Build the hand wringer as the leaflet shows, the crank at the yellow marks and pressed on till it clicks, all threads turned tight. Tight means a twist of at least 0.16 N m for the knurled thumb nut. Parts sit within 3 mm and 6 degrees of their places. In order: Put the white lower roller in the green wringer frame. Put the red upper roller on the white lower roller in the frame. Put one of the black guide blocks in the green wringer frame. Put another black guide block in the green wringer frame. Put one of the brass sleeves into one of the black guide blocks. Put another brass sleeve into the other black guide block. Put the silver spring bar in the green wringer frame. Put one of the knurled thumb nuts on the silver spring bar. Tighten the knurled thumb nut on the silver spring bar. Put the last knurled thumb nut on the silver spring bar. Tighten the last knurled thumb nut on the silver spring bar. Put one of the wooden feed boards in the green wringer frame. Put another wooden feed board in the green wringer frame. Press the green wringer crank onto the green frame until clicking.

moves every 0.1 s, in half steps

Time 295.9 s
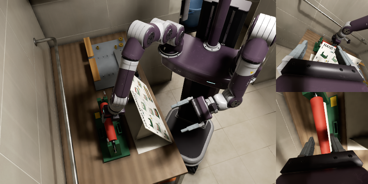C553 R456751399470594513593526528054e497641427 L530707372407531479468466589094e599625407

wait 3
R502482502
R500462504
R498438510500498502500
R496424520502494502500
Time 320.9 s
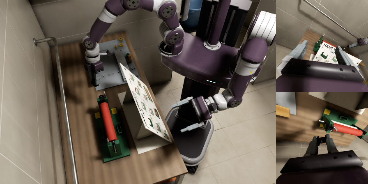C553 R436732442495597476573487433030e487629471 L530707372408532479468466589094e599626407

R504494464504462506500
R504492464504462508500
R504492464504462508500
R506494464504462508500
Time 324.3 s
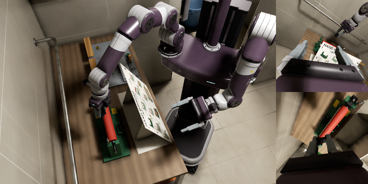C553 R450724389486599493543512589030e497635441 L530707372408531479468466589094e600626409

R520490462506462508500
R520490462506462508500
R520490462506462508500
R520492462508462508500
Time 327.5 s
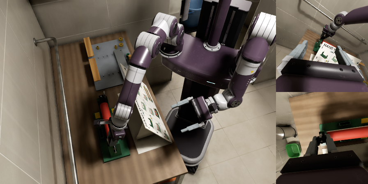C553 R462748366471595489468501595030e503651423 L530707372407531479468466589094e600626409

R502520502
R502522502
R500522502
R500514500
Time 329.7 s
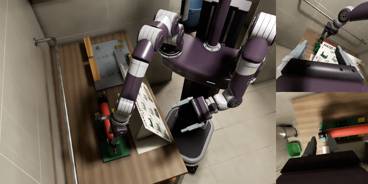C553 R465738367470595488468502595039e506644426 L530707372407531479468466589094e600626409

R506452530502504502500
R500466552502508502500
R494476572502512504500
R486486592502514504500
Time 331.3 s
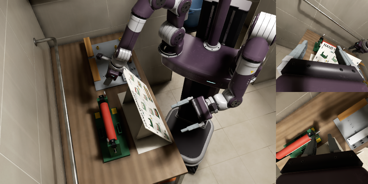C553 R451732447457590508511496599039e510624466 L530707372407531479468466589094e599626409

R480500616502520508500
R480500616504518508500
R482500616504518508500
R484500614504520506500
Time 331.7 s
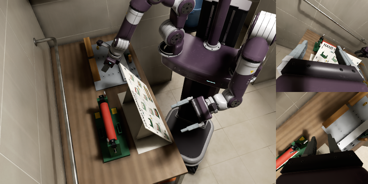C553 R446732471454588514524497597039e510625475 L530707372407531479468466589094e600626409

R482500616504520506500
R480500616504520508500
R482500616504520508500
R484498616504518506500
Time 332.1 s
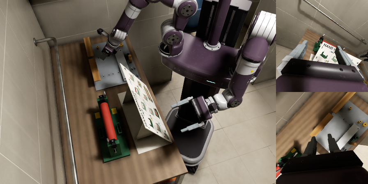C553 R442733494452585522538497593039e510628482 L530707372407531479468466589094e600626409

R484498618504518506500
R484500616504520506500
R484502614504520506500
R482506614504520508500
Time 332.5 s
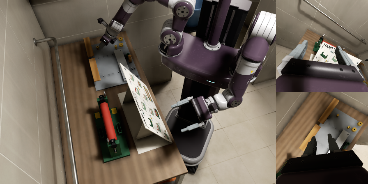C553 R437734518453583529550498587039e507632490 L530707373407531479468466589094e600626409

R480512614504518506500
R480520612504518506500
R478528608504516506500
R476540602502514506500
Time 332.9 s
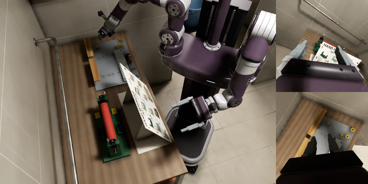C553 R432738541454581536560499580039e501640500 L530707373407531479468466589094e600626409

R472552594502514506500
R472564586504512504500
R470572576504508504500e458580548
R470580562502506504500e452580548
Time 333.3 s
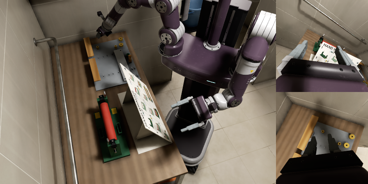C553 R426752560455580541566499575039e491655511 L530707373407531479468466589094e600626409

R470590550502504504500e458590542 Le502502502
R470592540
R472590530
R480568520
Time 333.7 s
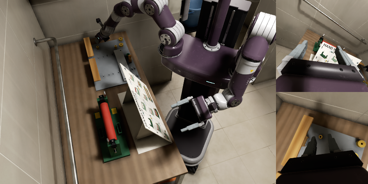C553 R419771569455579542568500574039e483673519 L530706373407531479468466589094e600627409

R488544512
R494520506
hold
hold
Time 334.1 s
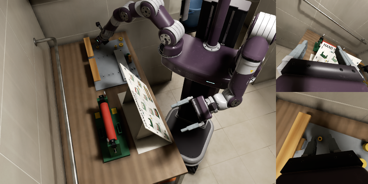C553 R418778570455579542568500574039e482680520 L530707373407531479468466589094e600627409

hold
hold
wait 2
R500498498
hold
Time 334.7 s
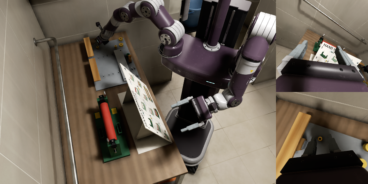C553 R417778570455579542568500574039e482680520 L530707373407531479468466589094e600627409

R502498498
hold
hold
R496508496500502500493
R490518496
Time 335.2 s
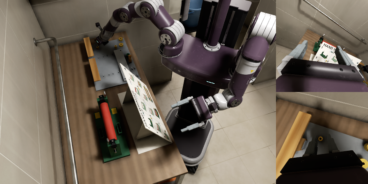C553 R417779570455579542568499573032e481681520 L530707373407531479468466589094e600627409

R486530500500500500500
R486534504
R490534506
R494528506
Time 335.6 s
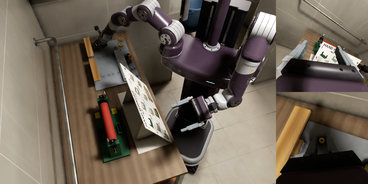C553 R414786571455579542568499573032e478688522 L530707373407531479468466589094e600627409

R498516504
hold
R502498500
hold
hold
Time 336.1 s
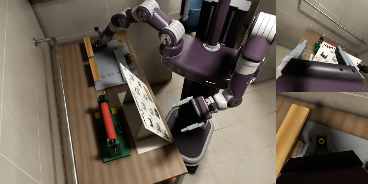C553 R413788571455579542568499573032e478690522 L530707373407531479468466589094e600627409

R502498498500500500480
hold
hold
R502498500
R502496500
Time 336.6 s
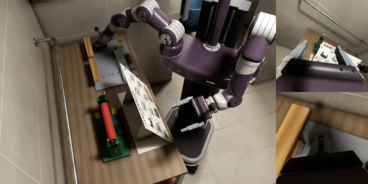C553 R413788571455579542568499573017e478690522 L530707373407531479468466589094e600627409

R502482500
R502462498
R502440492
R502426484500498500500
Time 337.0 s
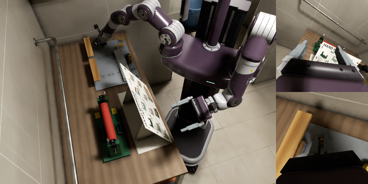C553 R413781571455579542568500573017e478684521 L530707373408531479468466589094e600627409

R504422468500496500500
R504426450500492500500
R504436428500490500500
R504446410498488498500
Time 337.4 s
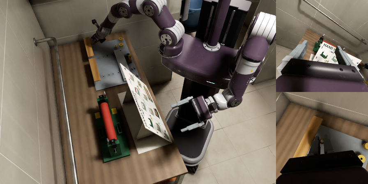C553 R414766561452578540564499577017e481669515 L530707373407531479468466589094e600627409

R504460394498486498500
R504470386498484500500
R506476382500482500500
R506476382500482500500
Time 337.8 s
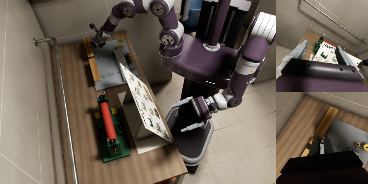C553 R415759538449578535556499583017e486660502 L530707373408531479468466589094e600627409

R508478382498484500500
R508478382498484500500
R510476382498482500500
R512476382498482500500
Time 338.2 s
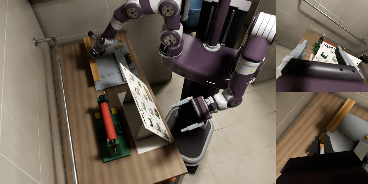C553 R417754514445578529545499589017e490654491 L530707373408531479468466589094e600627409

R514476382498482500500
R516476380500484500500
R518476382500484500500
R520476382498482498500
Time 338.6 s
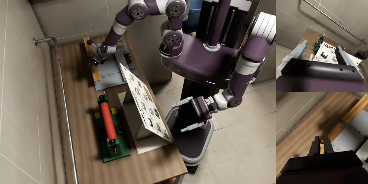C553 R421750489442578523535499594017e494648480 L530707372408531479468466589094e600627409

R522474384498482500500
R524476384498482500500
R524476384498482500500
R526476384498482498500
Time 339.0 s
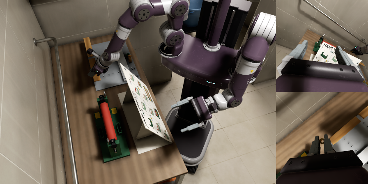C553 R425745465440578515523499597017e497643470 L530707372408531479468466589094e600627409

R528474384498484500500
R530476384500482500500
R534476386500482500500
R534476386498482498500
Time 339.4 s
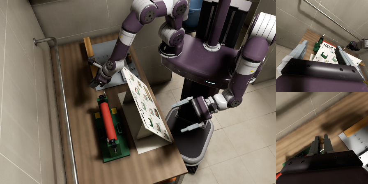C553 R432740442438578508511499599017e500638460 L530707372408532479468466589094e600627409

R536476388498484498500
R536474386498482500500
R540474388500482500500
R542474388500482500500
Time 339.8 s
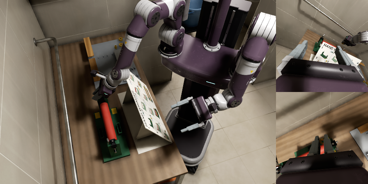C553 R439735418438579500499499600017e504636450 L530707372408532479468466589094e600627409

R542476388498482500500
R544476390498484500500
R546474390498484500500
R546474390498482500500
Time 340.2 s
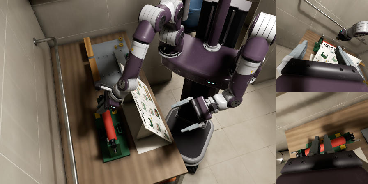C553 R448731395439579493488499599017e508635440 L530707372408531479468466589094e600627409

R546476394500482500500
R544480398500484498500
R538492414498486498500
R530506432498488500500
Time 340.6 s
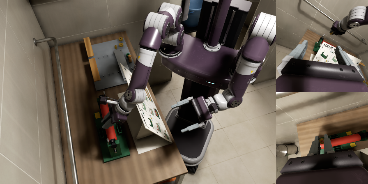C553 R456727376440579487478499597017e512637432 L530707372408531479468466589094e600626409

R522522452498492500500
R516536464498494500500
R510546478
R508548488500496500500
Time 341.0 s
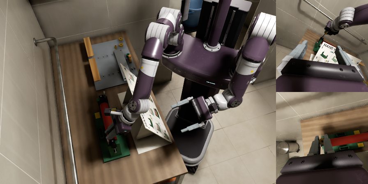C553 R460734366441579484472499596017e512644425 L530707372408531479468466589094e600626409

R504544496
R502536500
R502520502498500502500
R502506502
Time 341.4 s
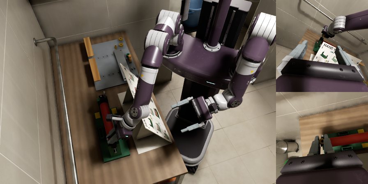C553 R461742365441579483471499596017e512649423 L530707372407531479468466589094e600626409

hold
hold
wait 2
R500498504
hold
